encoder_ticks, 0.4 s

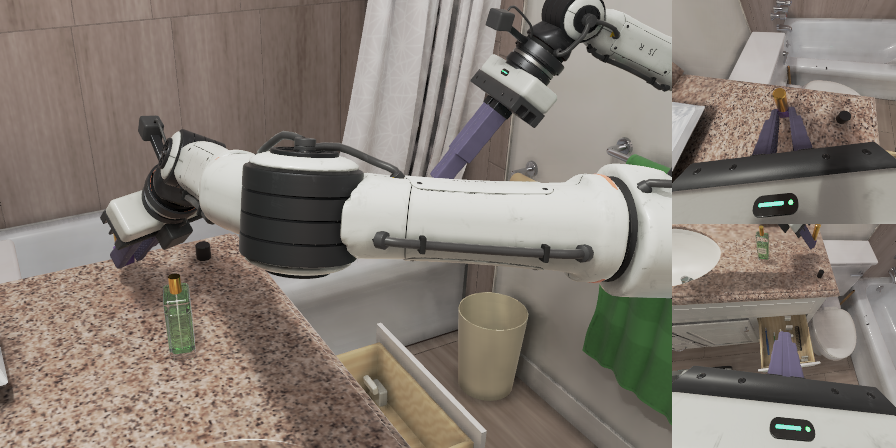R joints 81 2 -64 84 -103 76 1, 477 183 524, 15 60 -79, 97 -24 0, 0. L joints 109 70 -123 77 -107 37 39, 636 582 423, 67 22 -71, 32 -95 0, 19. Torso joints 325. Camera -261 713 900, 80 -40 -45, -45 -89 0
2974,2073,1321,3005,875,2916,2060,0,3283,2840,646,2923,831,2469,2490,19,325

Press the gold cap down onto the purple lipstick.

2974,2073,1321,3004,876,2916,2059,0,3192,2731,678,2675,940,2445,2431,0,325
